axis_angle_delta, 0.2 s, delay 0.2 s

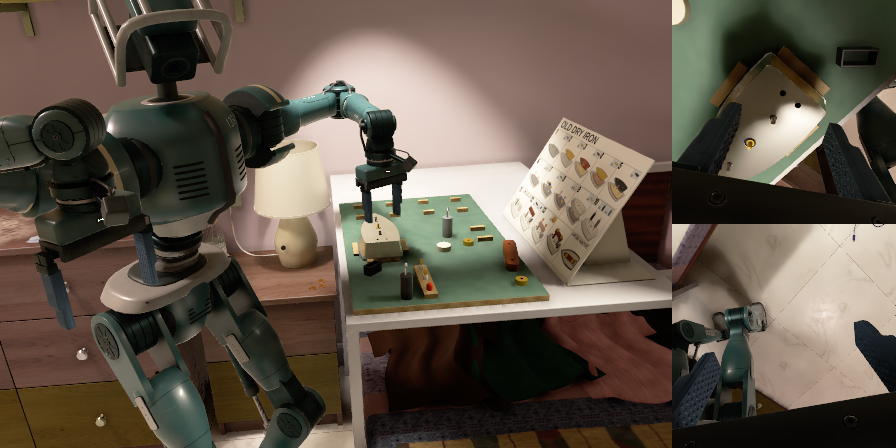R 307 -370 275, 0 0 -100, 0 -100 0, 110. L 285 348 125, 1 0 -100, -44 -90 0, 68. Base. Camera 901 -714 603, -53 76 -38, 83 56 -6

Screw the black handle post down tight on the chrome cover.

right position: 0.0 0.0 0.0
left position: 3.5 -3.8 0.1; rotation: -0.01 0.01 1.00 17.9; gripper: 3.9
